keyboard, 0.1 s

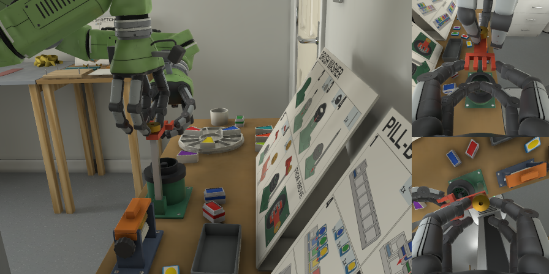R -120 217 686, 0 100 0, -41 0 -91, 28, tips 18 -21 146, 18 23 146, -18 21 147, -18 -21 147. L -95 251 757, -11 50 -86, -99 1 13, 43, tips 18 28 147, 18 -30 146, -18 -7 140, -18 6 140. Base. Camera 1197, -2 34 94, 100 5 0

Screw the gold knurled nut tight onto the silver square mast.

R> e1 x17 thumb 0 -1 -1 index 0 -1 -1 middle 0 -2 -2 ring 0 1 -2 L> x15
